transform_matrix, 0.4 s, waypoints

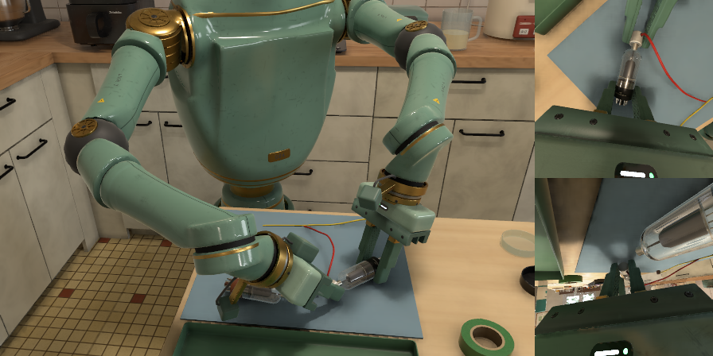R 607 -177 19, -1 74 -67, -100 -7 -7, 17. L 602 -92 16, 2 -28 -96, -100 -7 0, 29. Camera 1011 -487 484, -77 41 -49, 48 88 -2
right matrix: 0.097 -0.995 -0.008 0.607 -0.668 -0.071 0.741 -0.177 -0.738 -0.066 -0.672 0.019; gripper: 0.017
left matrix: 0.065 -0.998 0.017 0.602 -0.957 -0.067 -0.282 -0.092 0.283 0.003 -0.959 0.016; gripper: 0.029

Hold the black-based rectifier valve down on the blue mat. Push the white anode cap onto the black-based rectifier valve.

right matrix: 0.240 -0.953 0.186 0.606 -0.775 -0.073 0.628 -0.175 -0.584 -0.295 -0.756 0.019; gripper: 0.008
left matrix: 0.066 -0.998 0.016 0.602 -0.958 -0.068 -0.280 -0.093 0.280 0.003 -0.960 0.015; gripper: 0.001
